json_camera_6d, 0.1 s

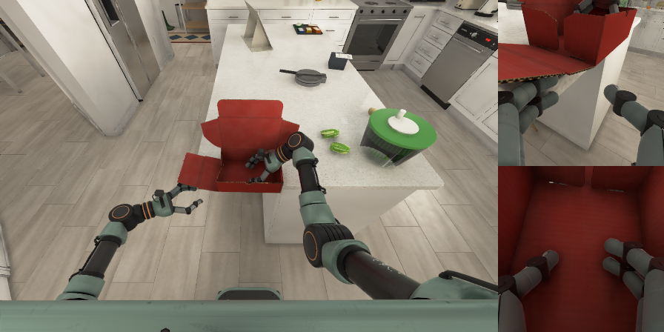R 9 27 753, -70 43 57, -9 -85 52, 49, tips 0 -34 146, 12 33 146, -12 32 147. L -205 110 701, 86 -26 45, 49 69 -54, 50, tips 0 34 145, 12 -33 147, -12 -33 146. Base. Head 0 52. Camera 631, 0 -62 -79
{"right": {"position": [0.009, 0.027, 0.753], "rotation": [-0.706, -0.316, -0.633, -0.091, -0.847, 0.524], "gripper": 0.049, "thumb": [0.000, -0.034, 0.146], "index": [0.012, 0.033, 0.146], "middle": [-0.012, 0.032, 0.147]}, "left": {"position": [-0.205, 0.110, 0.701], "rotation": [0.169, -0.682, -0.712, 0.488, 0.685, -0.540], "gripper": 0.050, "thumb": [0.000, 0.034, 0.145], "index": [0.012, -0.033, 0.147], "middle": [-0.012, -0.033, 0.146]}, "base": [0.000, 0.000, 0.000], "head": [-0.001, 0.906]}

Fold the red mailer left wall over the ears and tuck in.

{"right": {"position": [0.010, 0.035, 0.761], "rotation": [-0.714, -0.317, -0.624, -0.089, -0.843, 0.531], "gripper": 0.054, "thumb": [0.000, -0.036, 0.146], "index": [0.012, 0.033, 0.146], "middle": [-0.012, 0.037, 0.148]}, "left": {"position": [-0.198, 0.098, 0.687], "rotation": [0.195, -0.685, -0.702, 0.486, 0.689, -0.537], "gripper": 0.050, "thumb": [0.000, 0.034, 0.145], "index": [0.012, -0.033, 0.147], "middle": [-0.012, -0.034, 0.146]}, "base": [0.000, 0.000, 0.000], "head": [-0.001, 0.906]}
